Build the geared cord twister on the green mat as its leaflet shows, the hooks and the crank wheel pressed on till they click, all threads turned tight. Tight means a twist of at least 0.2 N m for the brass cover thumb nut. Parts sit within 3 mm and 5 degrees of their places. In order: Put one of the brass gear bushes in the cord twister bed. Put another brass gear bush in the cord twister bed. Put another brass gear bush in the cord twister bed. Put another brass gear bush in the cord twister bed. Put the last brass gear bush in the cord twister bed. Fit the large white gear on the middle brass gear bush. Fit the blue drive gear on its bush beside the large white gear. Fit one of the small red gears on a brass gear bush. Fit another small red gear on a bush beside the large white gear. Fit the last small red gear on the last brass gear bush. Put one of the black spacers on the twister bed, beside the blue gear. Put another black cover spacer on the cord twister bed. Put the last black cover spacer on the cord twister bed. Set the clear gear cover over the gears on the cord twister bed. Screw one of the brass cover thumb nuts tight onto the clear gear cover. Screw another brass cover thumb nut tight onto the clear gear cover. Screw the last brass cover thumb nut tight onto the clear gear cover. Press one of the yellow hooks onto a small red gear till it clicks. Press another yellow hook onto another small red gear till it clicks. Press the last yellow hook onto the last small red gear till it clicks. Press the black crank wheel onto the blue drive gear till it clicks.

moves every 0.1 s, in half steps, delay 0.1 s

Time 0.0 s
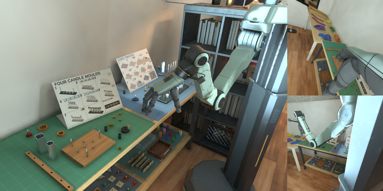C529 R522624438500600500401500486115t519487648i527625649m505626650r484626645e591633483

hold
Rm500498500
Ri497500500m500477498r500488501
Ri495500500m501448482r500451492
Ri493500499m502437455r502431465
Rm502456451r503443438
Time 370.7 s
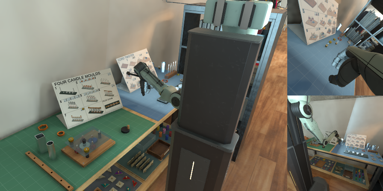C529 R508683596500600500546500589033t519530649i531582650m508582650r487549580e556646507

B545501502
B549501501
B552501500
B555501500
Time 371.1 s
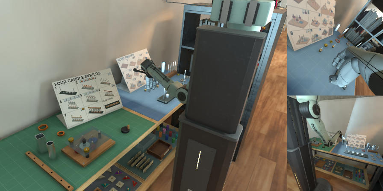C529 R519683612500600500546500589033t519530649i531582650m508582650r487549580e567646523

B558501499
B561501497
B562501496
B563501495
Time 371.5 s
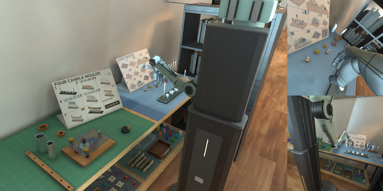C529 R535683634500600500546500589033t519530649i531582650m508582650r487549580e582646545

B564501495
B564501494
B564500494
B563500494
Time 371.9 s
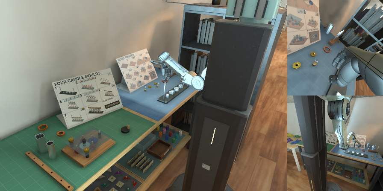C529 R553683658500600500547500588033t519530649i531582650m508582650r487549580e599646568

B562500496
B560500496
B559500496
B556500496
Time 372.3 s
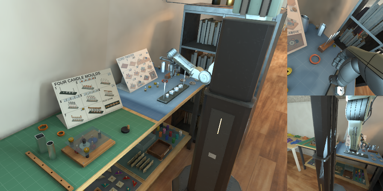C529 R571683681500600500548500587033t519530649i531582650m508582650r487549580e617646591

B552500496
B549500497
B545500497
B541500497
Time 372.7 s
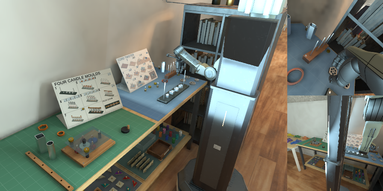C529 R587683701500600500549500587033t519530649i531582650m508582650r487549580e631646611

B537500498
B532500498
B527500498
B522500498
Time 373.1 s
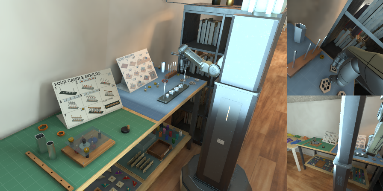C529 R598683715500600500550500587033t519530649i531582650m508582650r487549580e642646624

B517500499
B511500500
B505500500
hold
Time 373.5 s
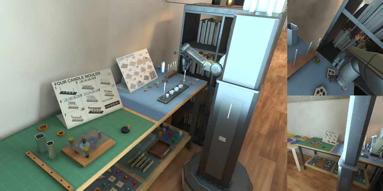C529 R603683722500600500550500586033t519530649i531582650m508582650r487549580e647646630

hold
R492504514
R482510534
R470516554
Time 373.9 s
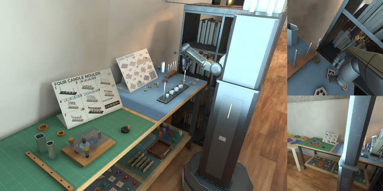C529 R603683723500600500550500586033t519530649i531582650m508582650r487549580e646646632

R462522564
R464526560502498501500
R470528554
R481530536
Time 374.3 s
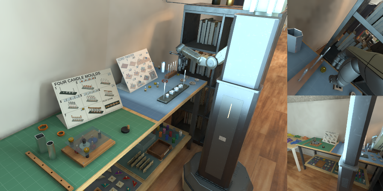C529 R595688736501600499550500587033t519530649i531582650m508582650r487549580e639636642

R491530518501500502500
R498522506
R500508500
R502502499
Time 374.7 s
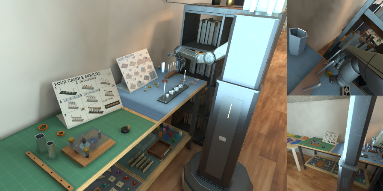C529 R592695741500600500550500587033t519530649i531582650m508582650r487549580e636630647

R502500501
hold
R500510500
R501524498
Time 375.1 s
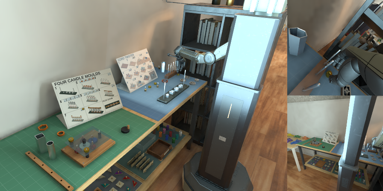C529 R592695741500600500550500587033t519530649i531582650m508582650r487549580e636630646

R501530498
R501528498
R501522498
R498516499
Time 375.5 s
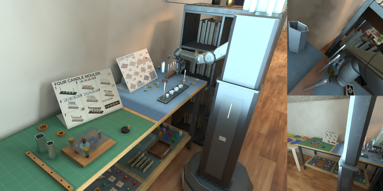C529 R593701741500600500550500587033t519530649i531582650m508582650r487549580e636630647

R498512499
R500508500500498500500
R500504500
hold
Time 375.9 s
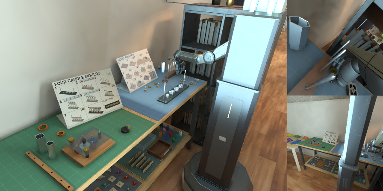C529 R592704741500600500549500587033t519530649i531582650m508582650r487549580e635629647

hold
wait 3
R502498501
hold
R502500501
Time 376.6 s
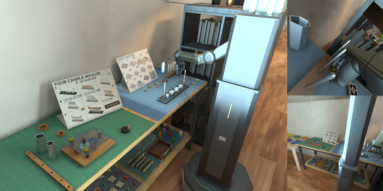C529 R592704741500600500549500587033t519530649i531582650m508582650r487549580e635629647

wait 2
Rt500501500i500499500m500499500
Rt500505500i500496500m500496500
Rt500508500i500492500m500492500
Rt500505500i500495500m500495500
Rt500505500i500495500m500495500
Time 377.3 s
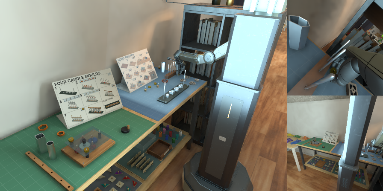C529 R593704741500600500549500587024t520534649i531578650m508578650r487549580e635629647

Rt500504499i500498499m500498499
Rt502517495i499492498m500493497r500500497
R500500500t503529489i498486495m499488494r500500496
Rt504532487i497483494m499485493
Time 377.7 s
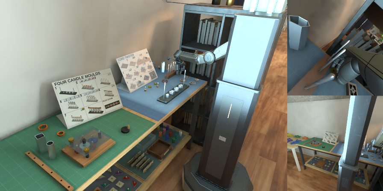C529 R593704741500600500549500587018t520537649i531575650m508574649r487549579e635629647

R500498500t503532487i497482493m499484493r500500497
R500496500r500500497
R500492500r500500497
R500484500t504531487i497483494r500501497
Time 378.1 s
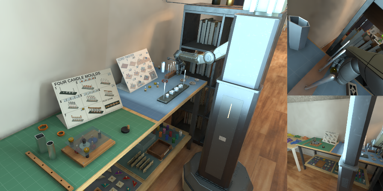C529 R593704741500600500549500587015t519539648i532574650m507574649r487549574e635629647

R501470498502494501500t504530488r500501497
R504458495500488500500t504525491i497486496m500487495r500501497
R505462489500478500500t503523492m500488495r500501497
R505472489500468500500t504526490i497485495m500487494
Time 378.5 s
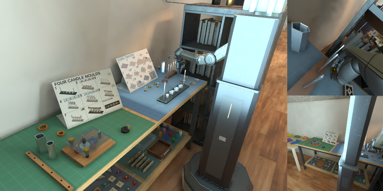C529 R593697740500600500545500589016t519539648i532574650m507574649r487550570e638633645

R508480488500464500500t504528489i497484494m500486494r500501498
R508480488500464500500r500501499
R506482485500464500500t503527490
R506482485499464502500
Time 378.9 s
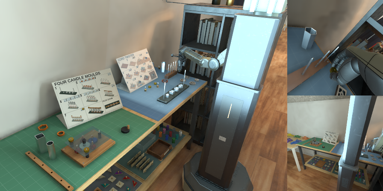C529 R594692738500600501520499598016t520539648i532574650m508574649r487551568e645641639

R507484483499464502500
R509484484500464500500
R507482483500464500500t503526491i497485495m499487495
R507482483498464499500
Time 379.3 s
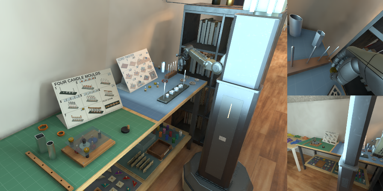C529 R596688734500600501492499600016t520539648i532574650m508574649r487551567e652646634

R505484483498464499500
R505484483500464500500
R503486482499464502500t503525491i497486495m499488495
R502488480498464501500m499489495
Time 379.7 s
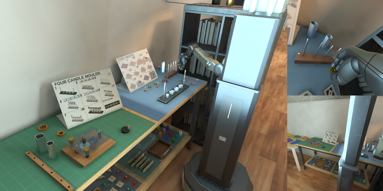C529 R597684730500600501464499593016t520538648i531574650m508573650r487551567e656649633

R498488479498464499500t503524491i497487495
R495488480500464500500t503525491i497486495m500488495
R494490479500464500500t504527490i498485495m500488494
R495490480498464499500t504529489i498484494m500487494
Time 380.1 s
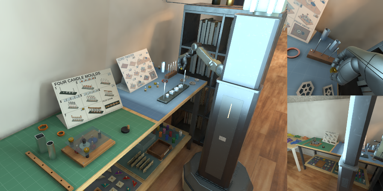C529 R596681726500600501439499579016t520538648i530574650m507573650r487551567e659650632

R494490479498464501500
R492492479499464502500
R490494478500464500500
R487494480498464499500
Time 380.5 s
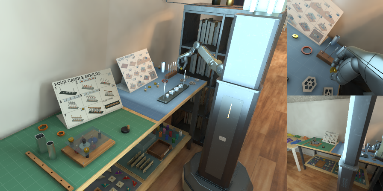C529 R595680721500600501419499559016t520538648i531574650m508573649r487551567e660649634

R487496480498466499500
R487498480498466499500
R487496480499464502500
R487496482499464502500t503528490i497485495
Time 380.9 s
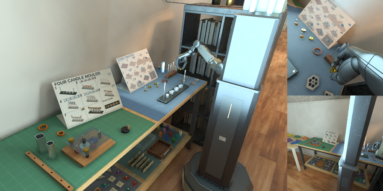C529 R592679716500600501406500535016t520538648i531574650m508573649r487551568e659647637

R487498482498464499500
R485498481498464499500
R483498480500464500500
R485498481500464500500
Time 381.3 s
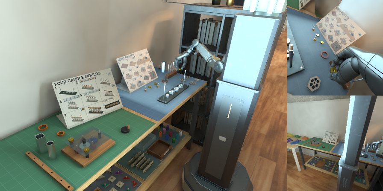C529 R589678712500600501400500507016t520538648i531574650m508573649r487551567e657644641

R485498481500464500500t503527490m499488495
R485500481498464499500
R485498481498464499500
R485500481500464500500
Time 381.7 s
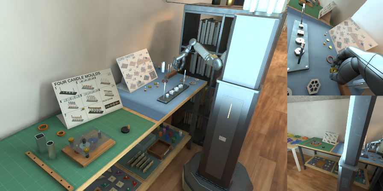C529 R585678707500600501402500479016t520538648i531574650m508573649r487551567e654640645

R485500481500464500500
R485498481498464499500
R485498481498464499500
R484498483500464500500
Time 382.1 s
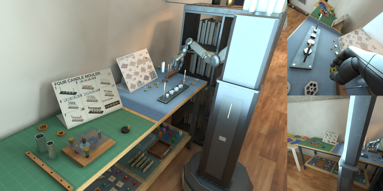C529 R582678703500600500412500452016t520538648i531574650m508573649r487551568e649635649

R484500483500464500500
R485498481500464500500
R485498481500464500500
R485500481500464500500
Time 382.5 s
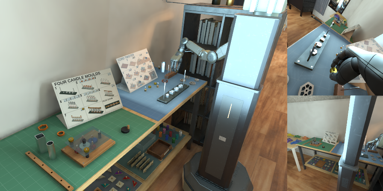C529 R578678699500600501429500429016t520538648i531574650m508573649r487551567e643629652

R485500481500464500500
R485498481500466500500
R489498488500478500500
R495498494
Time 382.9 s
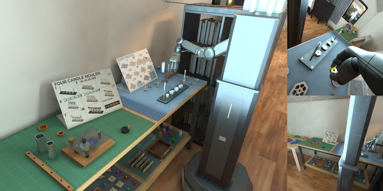C529 R575678695499600501452500412016t520538648i531574650m507573649r487551567e636623655

hold
Rt502526490
hold
B498500500
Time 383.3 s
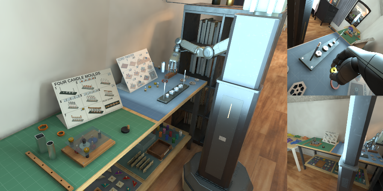C529 R574678694499600501455500411016t520538648i531574650m508573649r487551567e635622655

B492500500
B485500500
Rt503527490i497484494 B478500500
B472500501
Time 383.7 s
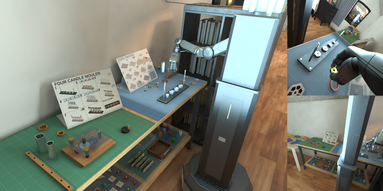C529 R572678692499600500454500411016t519538648i531574650m508573649r487551568e633622652

B466500501
B460500502
B454500502
B450500502
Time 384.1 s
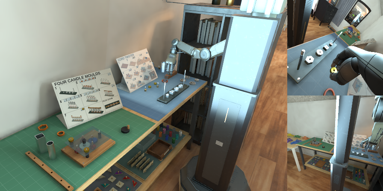C529 R563678680499600500455500411016t519538648i531574650m507573649r487551567e624622640

B447500502
B443500502
B440500502
B439500502
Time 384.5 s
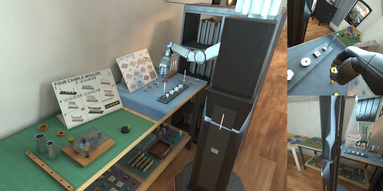C529 R547678660499600500455500411016t519538648i531574650m507573649r487551567e609622621

B438500502
B437500502
B438500502
B439500502
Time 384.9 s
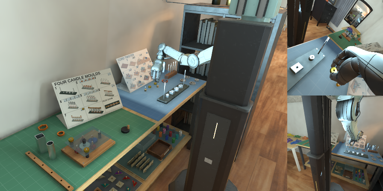C529 R530678637499600501456500410016t519538648i531574650m507573649r487551567e592622599

B441500502
B444500502
B447500502
B451500502
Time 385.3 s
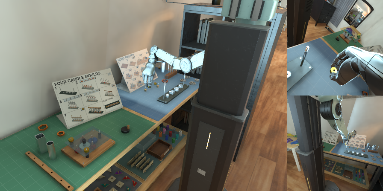C529 R513678615499600501456500410016t519538648i531574650m507573649r487551567e575622577

B456500502
B461500502
B466500501
B472500501
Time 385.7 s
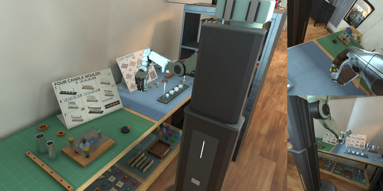C529 R501678598499600501457500410016t519538648i531574650m507573649r487551568e563622561

B479500501
B486500500
Rt502528489m500487494 B493500500
B498500502
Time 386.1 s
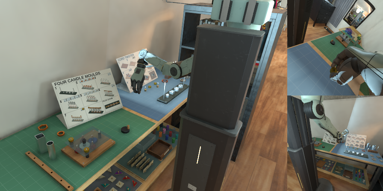C529 R495678590499600501457500410016t519538648i531574650m507573649r487551567e557622553

B500500507
B501500515
Rt502522493i498487496m500490496r500501499 B501500525
Rt502519494i498488496m500491496 B500500533
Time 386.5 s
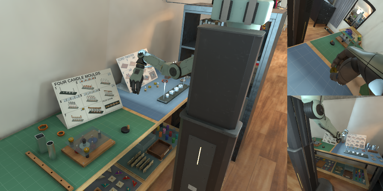C529 R492678588499600500459500409016t519538648i531574650m508573649r487551567e555622551

R499500498501498498500 B500500540
R499500498 B500500546
R498498499500500500500 B500500552
B500500556
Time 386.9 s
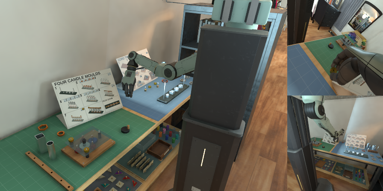C529 R478678574500600500471500404017t519538648i531574650m508573650r487552567e545621546

Rt502521493r500500501 B500500560
R501500498 B500500563
B500500565
B500500565
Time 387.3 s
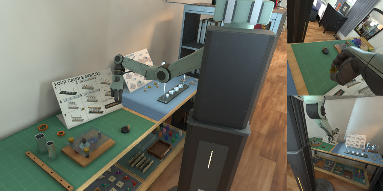C529 R461678551500600500489500401017t519538648i531574650m508574650r487552567e532621535

Rt503522493i498487496m499490496 B500500564
B500500562
B500500559
B500500555
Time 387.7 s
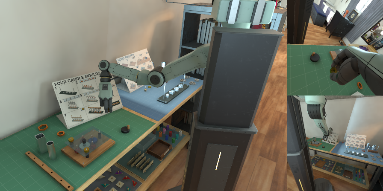C529 R448678522500600500509500400016t519538648i531574650m508573650r487552567e521621521

Rt503521493 B499500550
B499500544
B500500537
R501500502 B500500529
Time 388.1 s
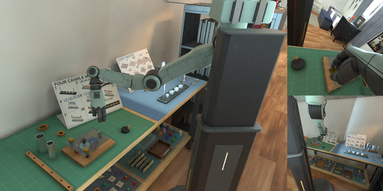C529 R442678498500600500525500403016t519538648i531574650m508573650r487552568e514621509

B500500521
B500500513
R501498502 B500500506
hold
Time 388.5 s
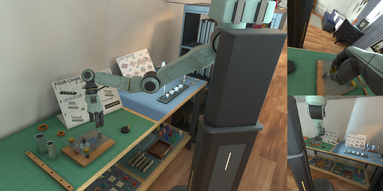C529 R441678488500600500531500405016t519538648i531574650m508573650r487552568e512621503

hold
hold
R500508500
R498518501500502500500
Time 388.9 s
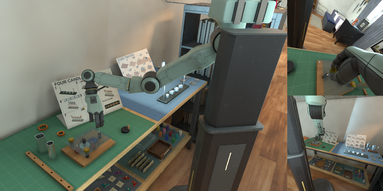C529 R441678488499600500532500405016t519538648i531574650m508573650r487552568e512621503

R498522501
R500520500
R502512501t503522493
R500504500500500500500
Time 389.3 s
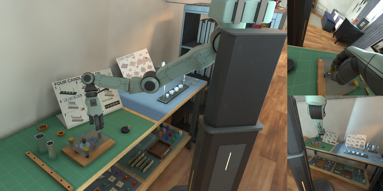C529 R441683488500600500531500405016t519538648i531574650m508573650r487552568e511621503

hold
R501498498
hold
R501500498
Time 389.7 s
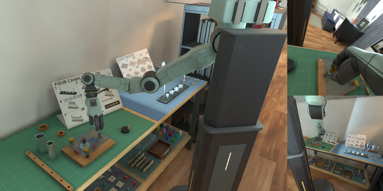C529 R441683488500600500531500405016t519538648i531574650m508573650r487552568e511621503

R501504498
R501508498
R500508500
R500508500
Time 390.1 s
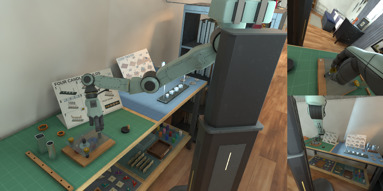C529 R441684487500600500531500405016t519538648i531574650m508573650r487552568e511621503

R500508500
R500508500
R500510500
R502512501
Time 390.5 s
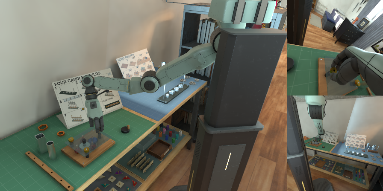C529 R440686488500600500531500405016t519538648i531574650m508573650r487552568e511620503

R500512500t504523492i497486495
R500510500
R500506500
hold
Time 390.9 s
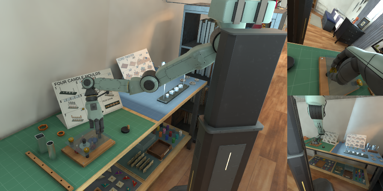C529 R440689488500600500531500405016t520537648i530574650m508573649r487552568e510620503

R501500498
Rt503525491m500490495
Rt504527490i498485494m500489495
Rt504531488i498483493m500488494
R501500498500504500500t504532488
R500500500500522500500t504533487i497482493m499487494
R502500501500540500500i497483494
